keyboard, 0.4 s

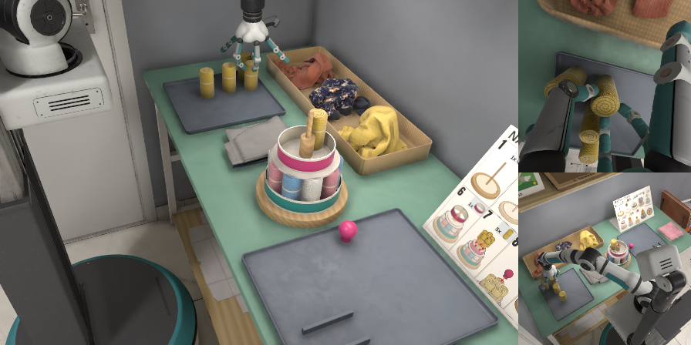R -4 696 1385, 0 100 0, -29 0 -96, 43, tips 0 -29 147, 111 -36 130, 18 24 147, -17 24 147, -112 -37 130. Base. Camera 1574, 2 65 76, 100 -3 0

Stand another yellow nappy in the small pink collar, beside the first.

> d3 r22 s8 x18 thumb 0 4 -2 index -11 4 9 middle -3 -4 -2 ring 3 -3 -2 little 9 3 8
